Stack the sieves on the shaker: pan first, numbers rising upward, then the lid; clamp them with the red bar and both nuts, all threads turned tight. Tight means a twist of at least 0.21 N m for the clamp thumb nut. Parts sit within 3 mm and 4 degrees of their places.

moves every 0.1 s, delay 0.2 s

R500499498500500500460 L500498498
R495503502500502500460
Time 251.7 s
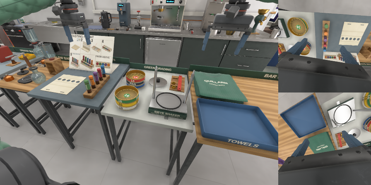C538 R583545376500600500409500542110e659508275 L424546414500600500409500542110e335526331

R485509509500505500460
R473518518500509500460
R461526526500513500464e471506539
R456530530500515500500e466506542
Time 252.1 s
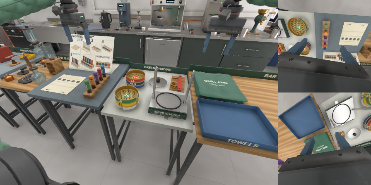C538 R576550380500600500413500549051e655508282 L424546414500600500409500542110e335526331

R454531531501516500500e462508544
R455531530501516500500e461511543
R455532530501516500500e458514543
R455530531501516501500e456515541
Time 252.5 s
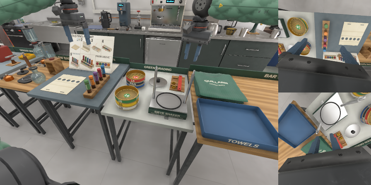C538 R554566396500600499429501570034e641510299 L424546414500600500409500542110e336526330

R455530531501516501500
R455531531501516500500
R455530531501515500500
R455530531501515500500 L501498498
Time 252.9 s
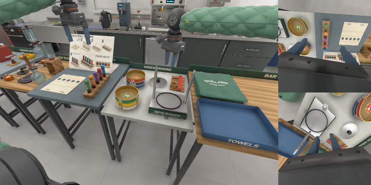C538 R537578409500600499445501584034e623516315 L424546414500600500409500542110e336526330

R455530531501516500500e443523533
R455530531501516500500e440523530
R455530532501516500500e437525527
R455529532501515500500
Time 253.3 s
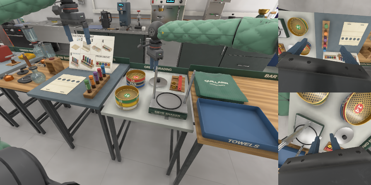C538 R518592423500600499466501594034e601523327 L424546414500600500409500542110e336526330

R457528530501515500500
R467522523501512500500
R478515515501508501500
R490506507501504501500
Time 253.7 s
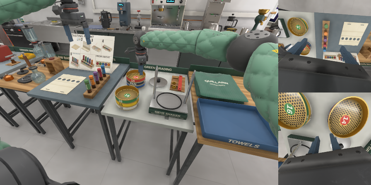C538 R500605436500600499487501599034e577533336 L425546413500600500409500542110e337526330

hold
R500498499501500500500
hold
hold
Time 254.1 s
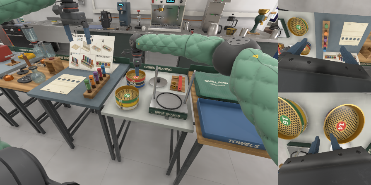C538 R497607438500600500491500600034e573535337 L425546413500600500409500542110e337526330

hold
hold
hold
R502497498
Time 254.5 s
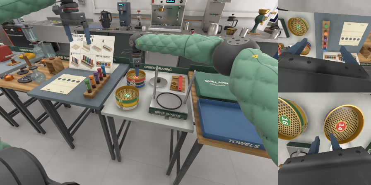C538 R497607438500600500491500600034e573536337 L425546413500600500409500542110e337526330

R502496497
R502496497
hold
hold
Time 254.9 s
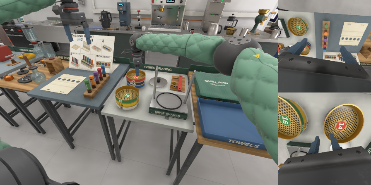C538 R497606438500600500491500600034e574535337 L425546413500600500409500542110e337526330

hold
R499516499
R499532500500501500500
R499534500
R501525500
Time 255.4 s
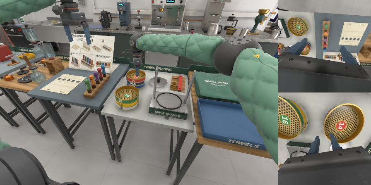C538 R497611438500600500491500600034e573539338 L425546414500600500409500542110e337526330

R501515499
R501508498
R501502498
hold
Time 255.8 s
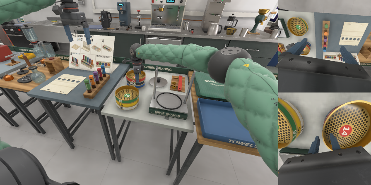C538 R497622438500600500491500600034e573544338 L425546413500600500409500542110e337526330

R501499499501500500466
hold
hold
hold
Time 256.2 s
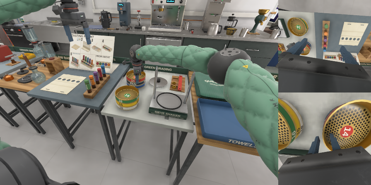C538 R497623439500600500491500600034e573544338 L425546413500600500409500542110e337526330

hold
hold
hold
R500498498500500500500
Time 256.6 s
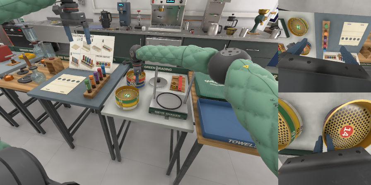C538 R497623439500600500491500600002e573544338 L425546413500600500409500542110e337526330

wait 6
R500498499
hold
hold
hold
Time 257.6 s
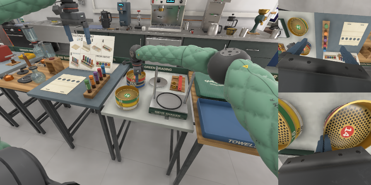C538 R497623439500600500491500600002e573544338 L425546413500600500409500542110e337526330

R501490498 L510505503500498500460e508499511
R502483498 L520513509500497500460e513501519
R508482499500503500500 L528519513500496500460e517499523
R514487500500505500500 L531521514501495500460
R520488500501508500500 L533523515501494500464
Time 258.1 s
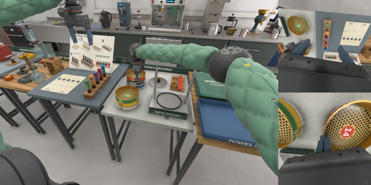C538 R497619439500600500492500600002e574542338 L430551416500600500408500539072e341526335

R532486501501515500500 L539528518500493500500
R543485503501522500500 L544532521500493500500e534482531
R548487505501525501500 L546533522501493500500e538483533
R548489506501526500500 L546533522501492500500e540489534
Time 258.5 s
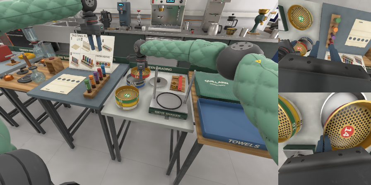C538 R509614439500600500511500599002e583537335 L446563424500600499405500530034e352519345

R550490509500526500500 L546535523501491499500e544491535
R550491510500526500500 L546535524501492499500
R550492511501525500500 L545532523501492499500
R552492513501525499500 L546533523500492500500e552501535
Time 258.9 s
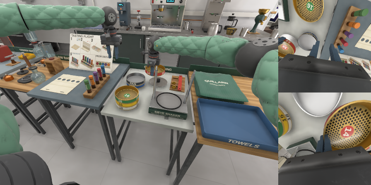C538 R530610443499600500548501588002e593535332 L466579435500600500402500518034e368514358

R553493515501526499500 L547533524501492500500e556503535
R554495516501526499500 L546532524501492499500e556508533
R556496516501526500500 L546533524501492499500e557514532
R555496516501525500500 L545532523501493500500e557519530
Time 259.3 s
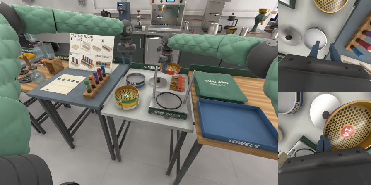C538 R552608449500600500579500562002e599536330 L486594445499600500400499506034e389514371

R555496516500524499500 L544530522501493500500e553531529
R550496514500521499500 L538527520501493499500e546533524
R537496509501515499500 L527520514501495499500
R523495503501508499500 L517510508501497500500
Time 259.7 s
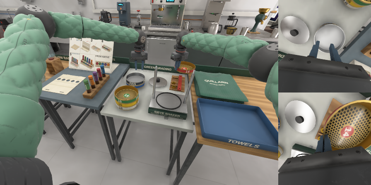C538 R579607457499600500597501525002e598540331 L507611456500600499400500494034e409523381

R511495498 L508501502
hold
L500497499
R500498497500500499500
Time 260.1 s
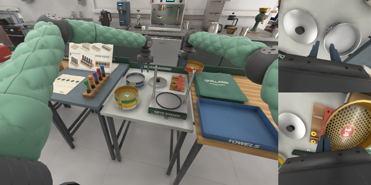C538 R585607459500600500598500517002e598540330 L511614458500600500400500491034e413525382

hold
hold
hold
hold
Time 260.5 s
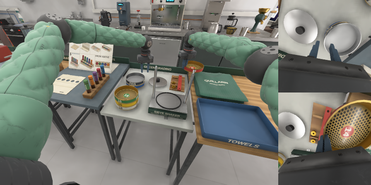C538 R585607459500600500598500517002e598541331 L512614459500600500400500491034e414525383

L500497498
L500496497
L500496497
hold
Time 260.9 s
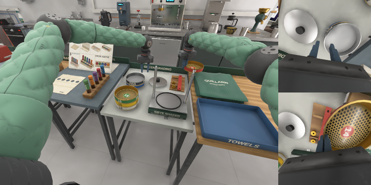C538 R585607459500600500598500518002e598541331 L512614458500600500400500491034e414525383

hold
L498515497
L497531496
L497533497e512522508
L499523499e513515506
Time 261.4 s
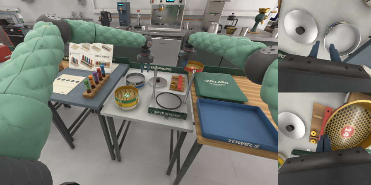C538 R585607459500600500598500518002e597541331 L511618458500600500400500491034e413528383

L500514499
L501508498
L501502498
hold
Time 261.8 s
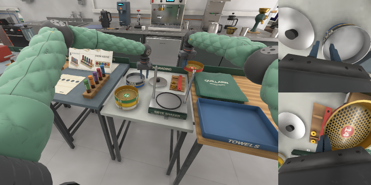C538 R585607458500600500598500518002e598540331 L510628457500600500400500491034e414531384

L500498499500500500466
hold
hold
hold
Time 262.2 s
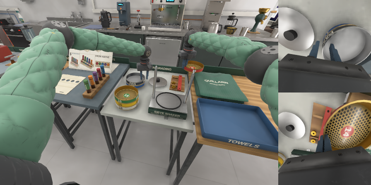C538 R585607459500600500598500518002e598541331 L511629457500600500400500491024e414531384

L500498498
hold
hold
hold
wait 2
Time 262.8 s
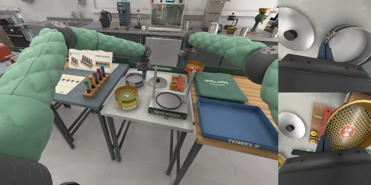C538 R585607459500600500598500518002e598541331 L511629457500600500400500491002e414531384

L501499499
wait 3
L500491499
L502484498500498500500
L509480494500492500500
L518481490500485501500
L529481485500478501500e529491504
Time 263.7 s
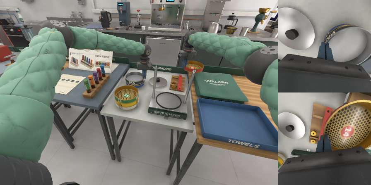C538 R585607458500600500598500518002e598540331 L512625457500600500401500488002e414529383

L538481481500472501500e534490504
L540483479500469501500e536492504
L540486477500469500500e537493504
L538489477501469500500e535494503
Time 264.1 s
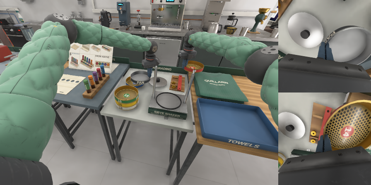C538 R585607459500600500598500518002e598541331 L525618450500600500412500453002e424522384

L536491476500469500500e535496503
L534494473500469500500e529505504
L532497468500470500500e524511505
L527503461500476501500
